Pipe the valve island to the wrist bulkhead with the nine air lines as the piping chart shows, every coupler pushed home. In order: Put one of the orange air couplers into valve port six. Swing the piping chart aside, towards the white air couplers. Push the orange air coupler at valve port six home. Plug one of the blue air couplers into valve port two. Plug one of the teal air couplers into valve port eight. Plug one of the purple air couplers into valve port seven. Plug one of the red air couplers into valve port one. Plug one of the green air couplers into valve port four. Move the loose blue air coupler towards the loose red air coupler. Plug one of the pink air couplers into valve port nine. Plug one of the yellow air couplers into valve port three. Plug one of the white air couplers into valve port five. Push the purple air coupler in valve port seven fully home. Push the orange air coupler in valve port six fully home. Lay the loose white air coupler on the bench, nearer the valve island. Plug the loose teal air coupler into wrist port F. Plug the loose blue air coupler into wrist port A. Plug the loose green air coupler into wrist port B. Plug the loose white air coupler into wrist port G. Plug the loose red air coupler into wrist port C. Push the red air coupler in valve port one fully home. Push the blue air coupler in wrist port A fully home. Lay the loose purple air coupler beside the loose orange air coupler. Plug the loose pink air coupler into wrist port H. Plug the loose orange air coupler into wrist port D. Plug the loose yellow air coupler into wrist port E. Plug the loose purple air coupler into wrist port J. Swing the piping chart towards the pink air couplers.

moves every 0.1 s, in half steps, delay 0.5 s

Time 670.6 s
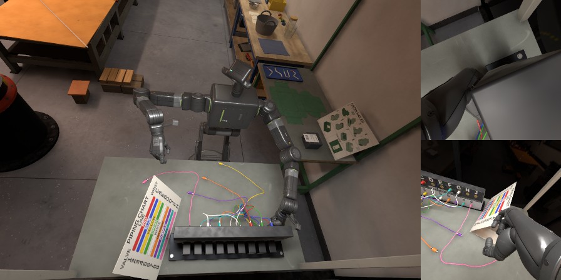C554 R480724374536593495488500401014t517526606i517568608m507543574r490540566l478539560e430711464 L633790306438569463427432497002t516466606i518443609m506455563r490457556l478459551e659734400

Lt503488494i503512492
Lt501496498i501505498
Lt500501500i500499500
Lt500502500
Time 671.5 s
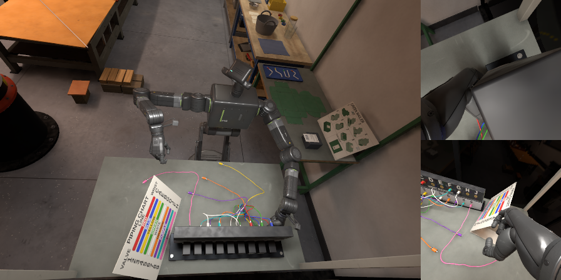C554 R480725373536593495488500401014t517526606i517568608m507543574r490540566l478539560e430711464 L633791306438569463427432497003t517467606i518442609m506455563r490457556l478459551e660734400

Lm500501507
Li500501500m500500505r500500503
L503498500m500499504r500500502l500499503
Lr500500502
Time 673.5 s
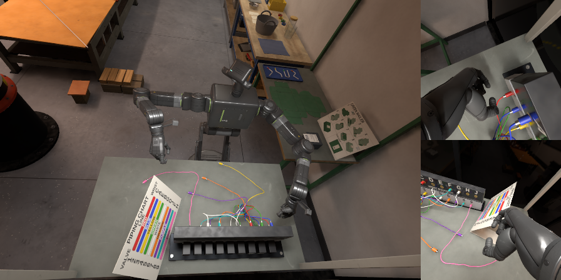C554 R480725374536593495488500401014t517526606i517568608m507543574r490540566l478539560e430711464 L644769320446575463420440496014t517473606i517432608m506456574r490460566l479460559e677725410

hold
L483480491501500494500
L461464480502500486500
L434458463502500480500e434466440
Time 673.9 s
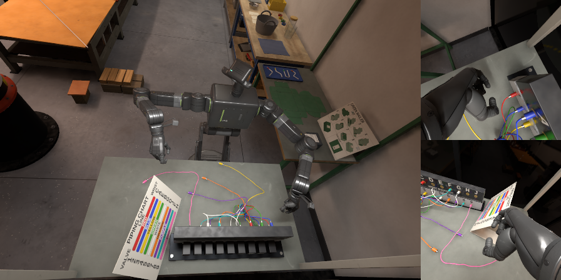C554 R480725374536593495488500401014t517526606i517568608m507543574r490540566l478539560e430711464 L646764324449577463418443496014t517473606i517432608m506456574r490460566l479460559e681722413

L427468451501500479500
L433492446500500484500
L447516450500500490500
L468532464
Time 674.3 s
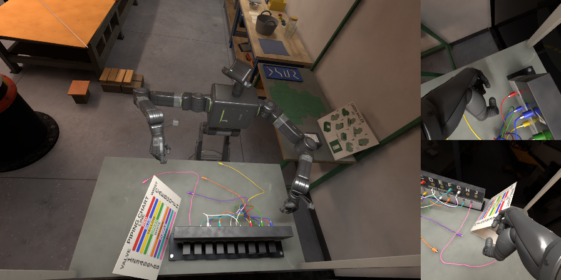C554 R480724374536593495488500401014t517526606i517568608m507543574r490540566l478539560e430711464 L644762323450578463417445496014t517473606i517432608m506456574r490460566l479460559e680722412

L482528478
L490526488
L489522493
L492518493
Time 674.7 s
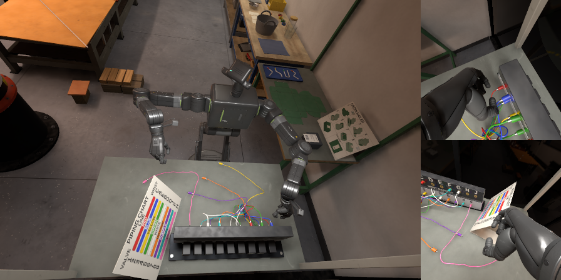C554 R479725373536593495488500401014t517526606i517568608m507543574r490540566l478539560e430711464 L631758313460584464411456496014t517473606i517432608m506456574r490460566l479460559e665716400

L493512495
hold
hold
hold
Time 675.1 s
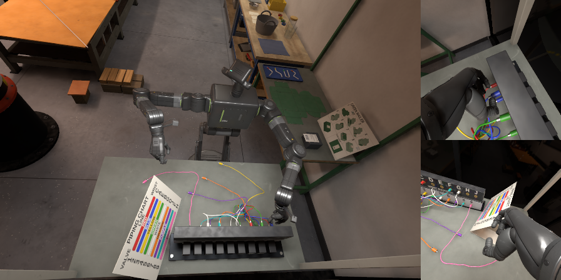C554 R480725373536593495488500401014t517526606i517568608m507543574r490540566l478539560e430711464 L627764308461585464410456496014t517473606i517432608m506456574r490460566l479460559e657718396

hold
hold
L503498503
hold
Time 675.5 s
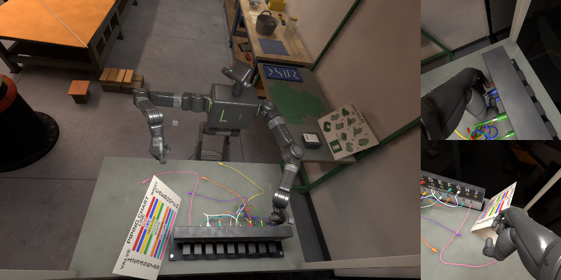C554 R480725373536593495488500401014t517526606i517568608m507543574r490540566l478539560e430711464 L626767307461585464410457496014t517473606i517432608m506456574r490460566l479460559e654720395

L503500503
hold
L503498503
hold
Lt500498500i500503500
Lt501495500i501505500
L501498502i501505500
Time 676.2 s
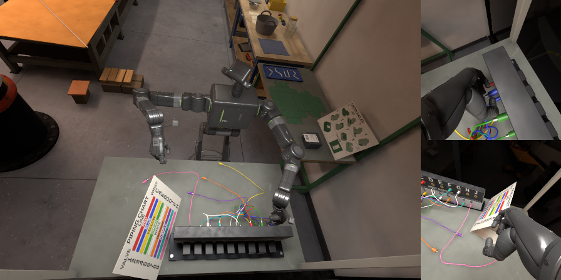C554 R480725373536593495488500401014t517526606i517568608m507543574r490540566l478539560e430711464 L626767307461585464410457496014t517473606i517432608m506456574r490460566l479460559e655720395

Li500505500
Li500505500
Lt500499500i501505500
Lt500503500i501505500
Li501505500
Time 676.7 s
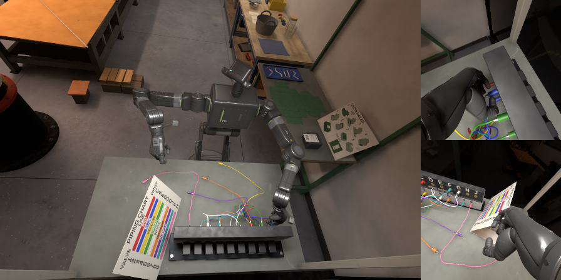C554 R480725373536593495488500401014t517526606i517568608m507543574r490540566l478539560e430711464 L626767307461585464410457496011t517471606i518435608m506456574r490460566l479460559e655720395

Lt500501500i500501499
Lt501493498i501505497m500500499r500500499l500500499
Lt501486495i502510493m500500497r500500497l500500497
Lt502484492i503513491
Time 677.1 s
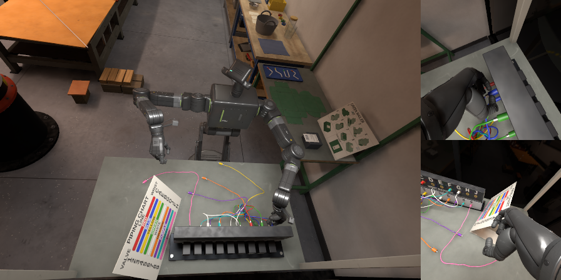C554 R480725373536593495488500401014t517526606i517568608m507543574r490540566l478539560e430711464 L626767307461585464410457496005t518468606i518441608m506456574r490460566l479460559e655720395

Lt501485492i502514491m500500497r500500497l501500497
Lt501484492i502516490m500500497r500500497
Lt501484491m500500497l500500498
Lm500500497r500500497l500500498
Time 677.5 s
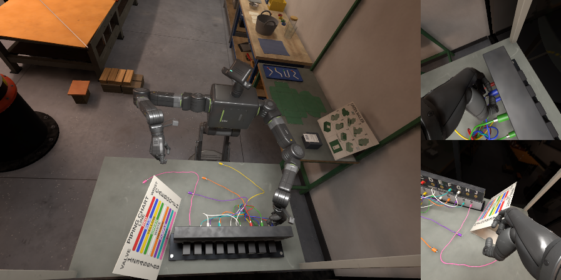C554 R480725373536593495488500401014t517526606i517568608m507543574r490540566l478539560e430711464 L626767307461585464410457496004t518469606i519444607m506456574r490460566l479460559e655720395

hold
Lm500500497r500499497l500499498
L502498499
L503496495m500500497l500499498
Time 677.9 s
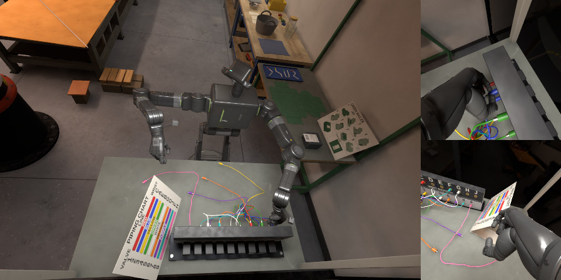C554 R480725373536593495488500401014t517526606i517568608m507543574r490540566l478539560e430711464 L626767307461585464410457496002t518467607i519444608m506456570r490460562l479460556e655720395

L505494491m500499498r500499499
L506492488
L506492485
L505494483m500500499r499499499l500499499
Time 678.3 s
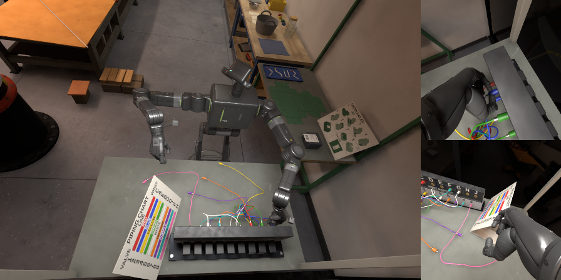C554 R480725373536593495488500401014t517526606i517568608m507543574r490540566l478539560e430711464 L626767308461585464410457496002t518467607i519444608m506456566r490460559l479460553e655720395

hold
L503496488
L504496489
hold
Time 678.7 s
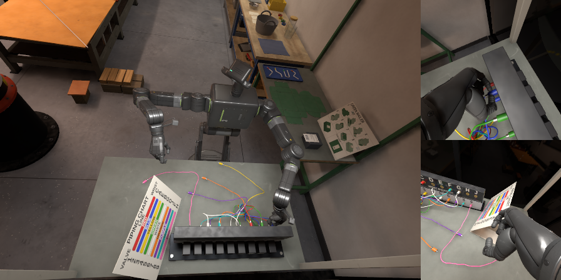C554 R480724374536593495488499401014t517526606i517568608m507543574r490540566l478539560e430711464 L626766307461585464410457496002t516467607i519444609m506455563r490459557l478459551e654720395

hold
L502498493
L502500499t506485491i504517488r500499500
L501500502
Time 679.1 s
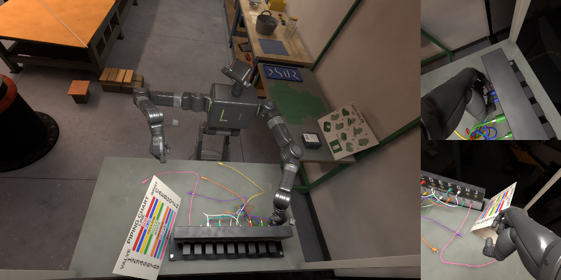C554 R480724374536593495488499401014t517526606i517568608m507543574r490540566l478539560e430711464 L626766306461585464410457495002t514466606i519443609m506455562r490458556l478458551e653719394

L501502504
L501502504
hold
hold
Lt503488494i503513492
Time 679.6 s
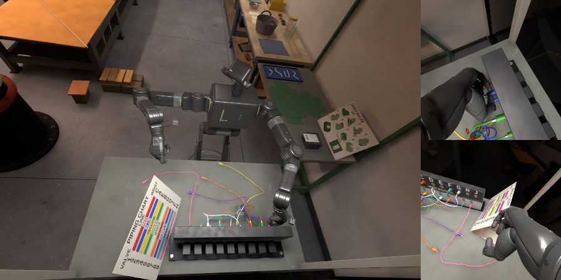C554 R480724374536593495488499401014t517526606i517568608m507543574r490540566l478539560e430711464 L626766306461585464410457496002t515466607i518443609m506455562r490457556l478458550e653719395

L501500502t501496498i501505497
Lt500501500i500499500
Lt500502500
Lt500503501i500498500
Lt500503501i500497500
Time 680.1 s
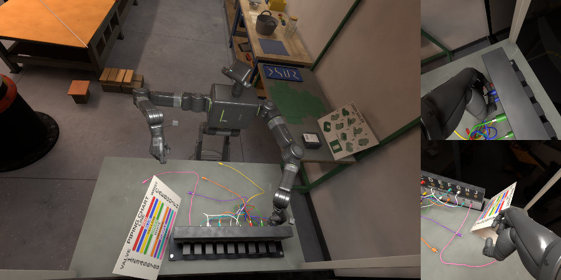C554 R480725373536593495488500401014t517526606i517568608m507543574r490540566l478539560e430711464 L626766307461585464410457496002t516466606i518444609m506455562r490457556l478458550e654720395

Lt500505500i499492499m500500502r500501501l500501501
Lt500508500i499491499m500501506r500501502l501503503
Lt501504500m500502507r500502506l500501504
Lt501500500m500501507r500501504l500501503
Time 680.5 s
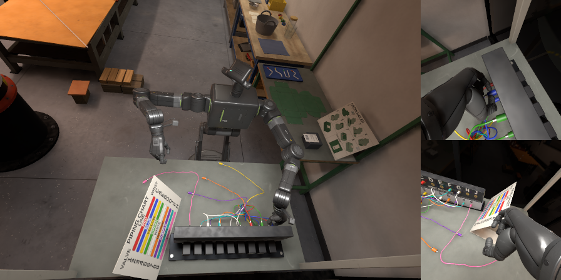C554 R480725373536593495488500401014t517526606i517568608m507543574r490540566l478539560e430711464 L626766307461585464410457496004t516468606i518442609m506455562r490457556l478458550e654720395

Lt501498499m500500506l501501505
Lr500500502l501501504
L503498500l501500504
L503496500r500500502
